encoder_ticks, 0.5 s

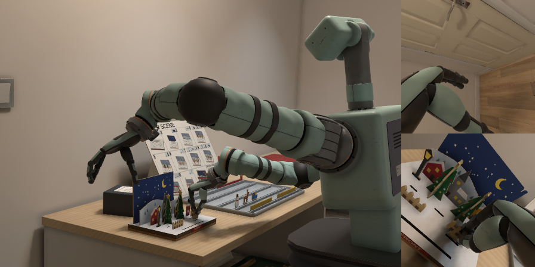R joints 57 26 -49 100 51 -108 100, 547 -38 49, 8 1 -100, 100 -2 8, 0, tips 13 34 104, 18 44 106, 3 45 105. L joints 101 90 -88 113 106 -122 120, 478 432 232, -23 29 -93, -73 -68 -3, 81, tips 13 10 103, 18 -89 104, 3 -90 105. Torso joints 215. Base. Camera -348 1404 508, 52 -84 -13, -85 -53 4
2692,2340,1488,3191,2623,818,3183,0,13,34,104,18,44,106,3,45,105,3197,3076,1047,3339,3251,663,3419,81,13,10,103,18,-89,104,3,-90,105,215,0,0,2048

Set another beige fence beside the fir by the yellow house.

2689,2342,1484,3187,2618,836,3170,1,15,45,100,18,41,105,3,42,104,3196,3075,1047,3339,3251,663,3419,81,13,11,103,18,-89,104,3,-90,105,215,0,0,2048
